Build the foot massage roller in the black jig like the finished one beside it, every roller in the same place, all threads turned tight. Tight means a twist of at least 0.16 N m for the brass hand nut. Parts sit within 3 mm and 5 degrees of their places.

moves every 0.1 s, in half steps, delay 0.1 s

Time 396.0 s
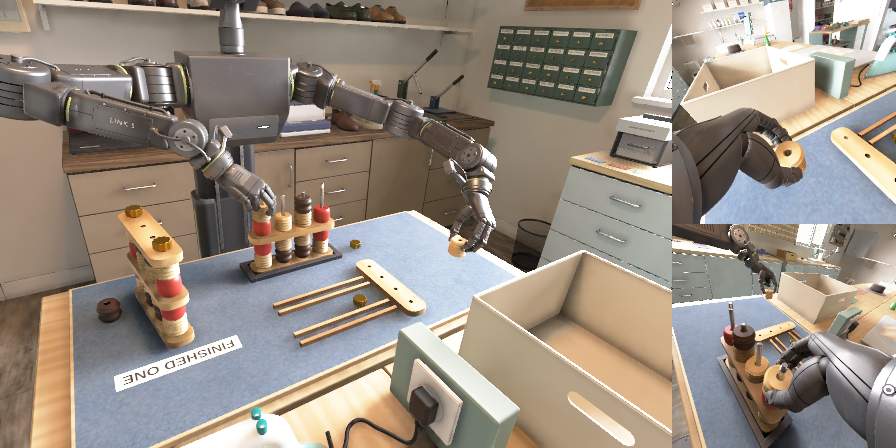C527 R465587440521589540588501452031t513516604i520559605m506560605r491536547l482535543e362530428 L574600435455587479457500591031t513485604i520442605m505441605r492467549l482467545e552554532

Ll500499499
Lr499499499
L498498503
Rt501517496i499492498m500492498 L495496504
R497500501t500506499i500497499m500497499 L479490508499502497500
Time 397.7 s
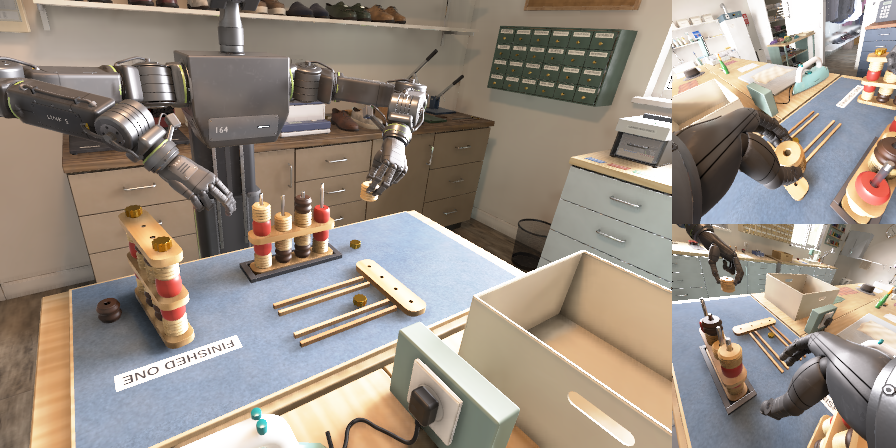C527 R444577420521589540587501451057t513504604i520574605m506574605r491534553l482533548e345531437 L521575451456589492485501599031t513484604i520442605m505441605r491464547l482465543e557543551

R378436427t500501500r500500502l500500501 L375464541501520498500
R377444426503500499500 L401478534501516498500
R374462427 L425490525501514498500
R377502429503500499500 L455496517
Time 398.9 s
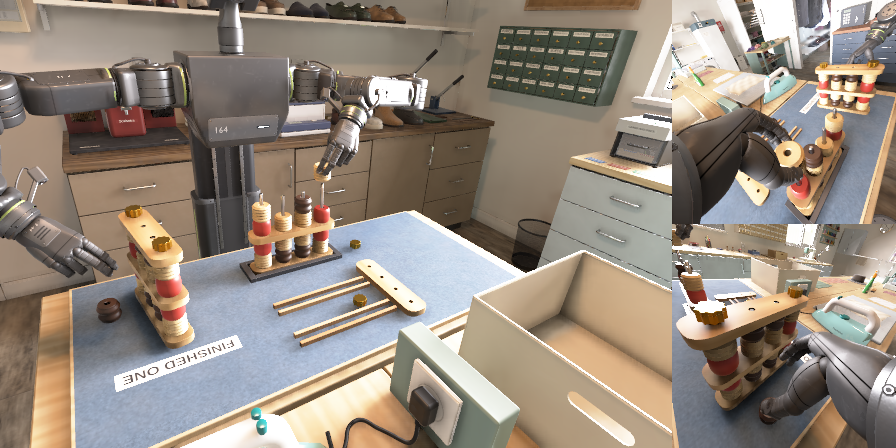C527 R400602393524587544588500452057t513505604i520574605m506574605r491533555l482533550e336539445 L497570459457590499498500600031t513485604i520442605m505441605r491464547l482465543e557539546

R490570497
R494540499
hold
hold
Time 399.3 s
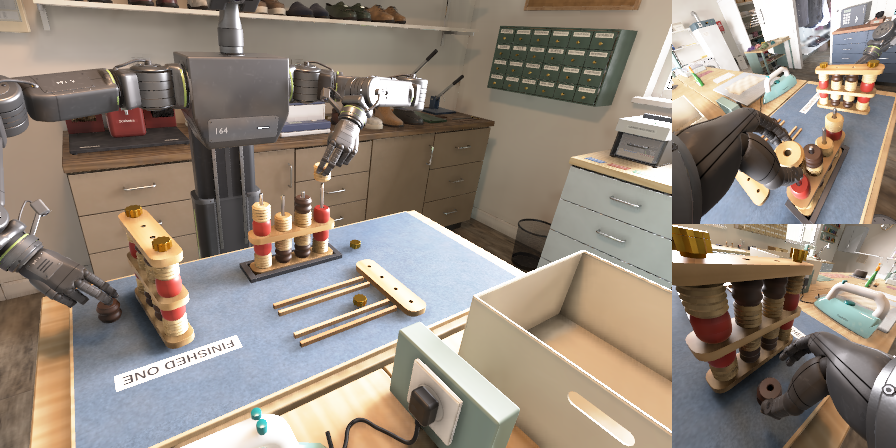C527 R399611392524587544588500452057t513505604i520574605m506574605r491533555l482533550e339541442 L497570459457590499498500600031t513485604i520442605m505441605r491464547l482465543e557539546

R500500504
hold
hold
Lt500479495
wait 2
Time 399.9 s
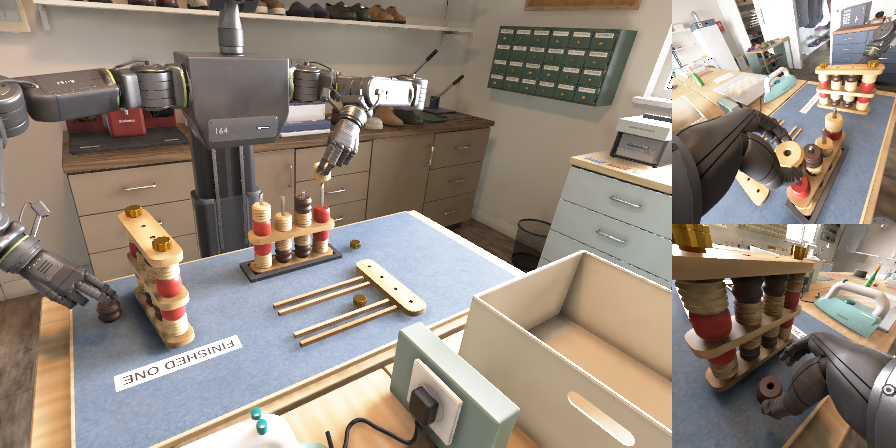C527 R398611392524587544588500452057t513505604i520574605m506574605r491533555l482533550e339541442 L497570459457590499498500600031t513485604i520442605m505441605r491464547l482465543e557539546

hold
hold
R502496504 L502500504
hold
hold
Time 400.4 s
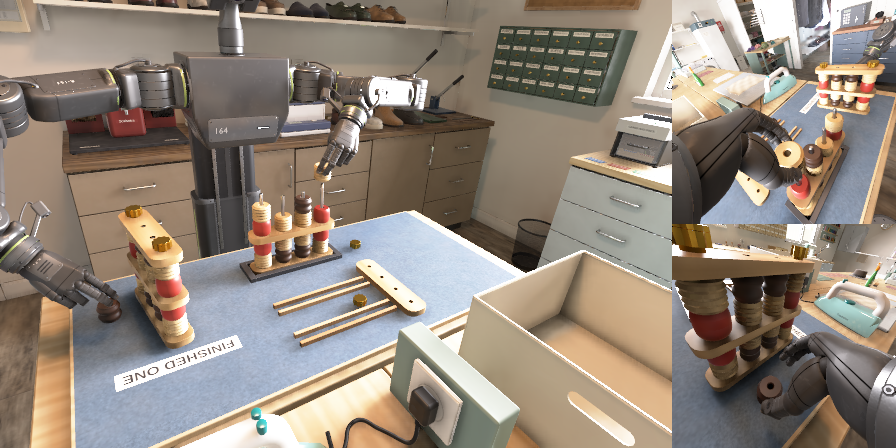C527 R399611392524587544588500452057t513505604i520574605m506574605r491533555l482533550e339541442 L497570459457590499498500600031t512485604i520442605m505441605r491464547l482465543e557539546

hold
hold
R502514504t500505500i500495500m500495500 L502506501
R505532508 L502514501499500502500
R507544511t500505500i500495500m500495500 L502520501
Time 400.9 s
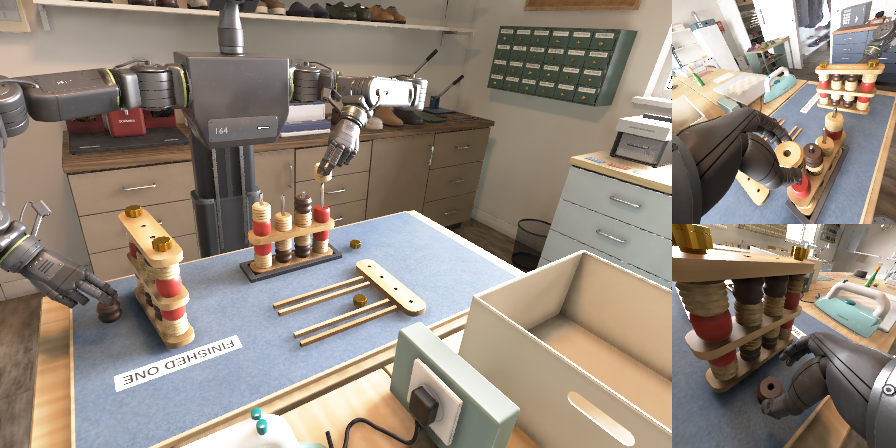C527 R399612392524587544588500452052t513507604i520571605m506571605r491533555l482533550e339542442 L497570459457590499498501600031t512485604i520442605m505441605r491464547l482465543e557540547

R507544511t500505500i500495500m500495500 L501522503
R505534510t500504500i500495500m500495500 L501516503
R503524507t500504500i500495500m500495500 Lt503479495
R501512505t500504500i500495500m500495500
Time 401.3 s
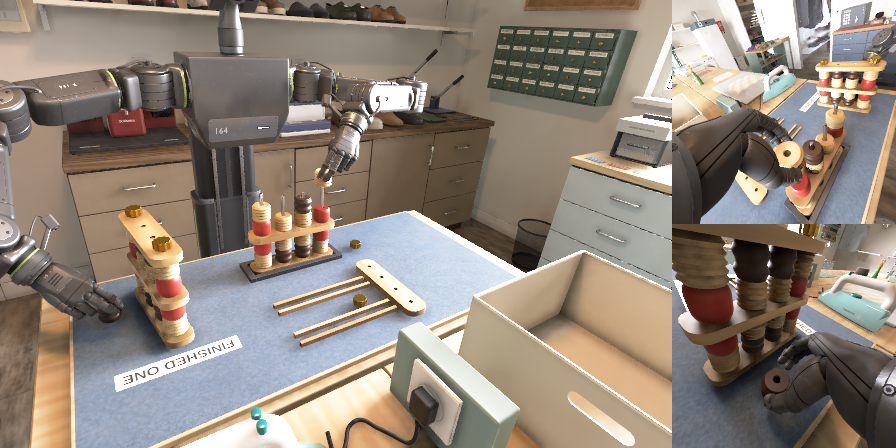C527 R400619393524587544588500452041t513512604i520566605m506566605r491533555l482533550e341543441 L498573459456590499498501600031t512485604i520442605m505441605r491464547l482465543e557541547

Rt500504500i500495500m500495500
Rt500504500i500495500m500495500
Rt500501500i500499500m500499500
Rt500513498i499495499m499495498r500500499
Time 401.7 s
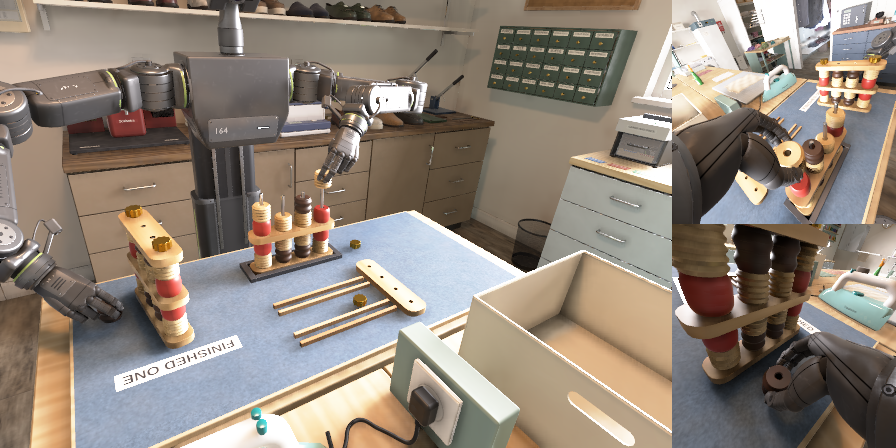C527 R400620394524587544588500452034t513514605i520561606m506561606r491533555l482533550e341544441 L498574459456590498498501600031t513485604i520442605m505441604r491464547l482465543e557541547

Rt501525494i499490497m499489496r500500498l501500498
R499492502t503532489i498485495m499485494r500500497 L501506503
R499478502t503530490 L500522504
R501456503t503531489i498483495m500484494r500500498l501500498 L500542504
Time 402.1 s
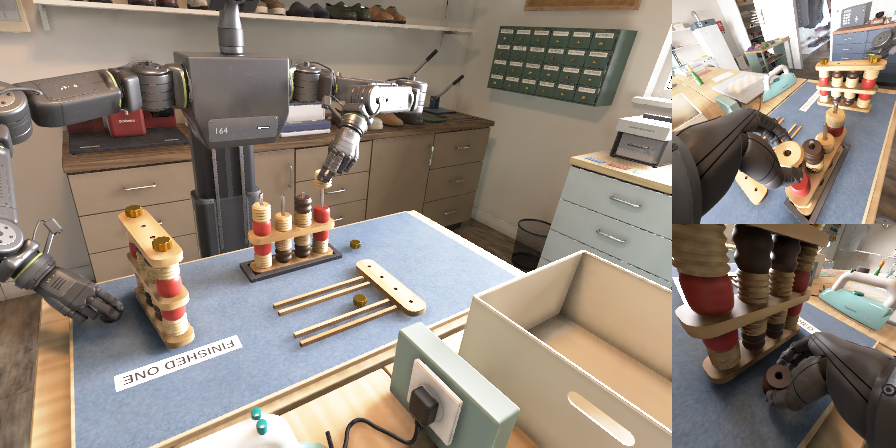C527 R400620394524587544588500452031t513517604i520560605m505560605r491533553l482533548e341544441 L498574459456590499498501600031t513485604i520442605m505441604r491464547l482465543e557541547

R501434503r500500498 L500560504
R501420505r500500498l500500498 L501562503
R501414503 L501552503500500500500
R501422503r500500498l500500498 L501536503
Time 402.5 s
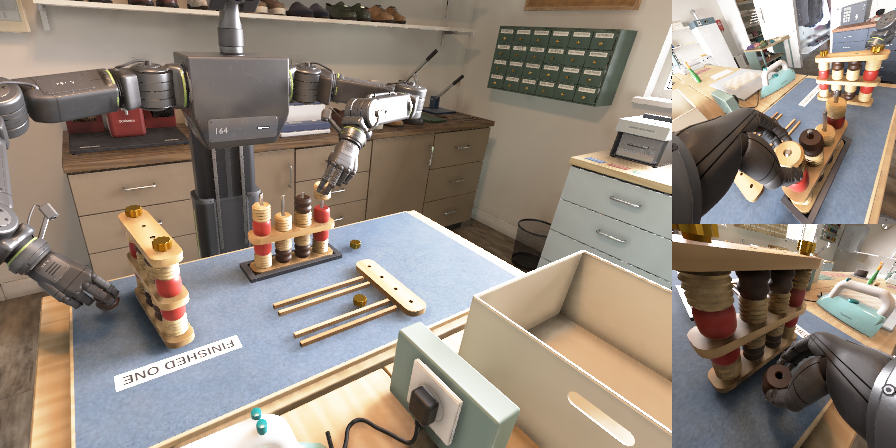C527 R400611394524587543588500452031t513517604i520560605m505560605r492533551l483533546e338541443 L497583459456590499498501600031t513485604i520442605m505441604r491464547l482465543e557545547

R499438502
R501458503
R501476503r500501499l500501499 Lt500479495i498511497
hold
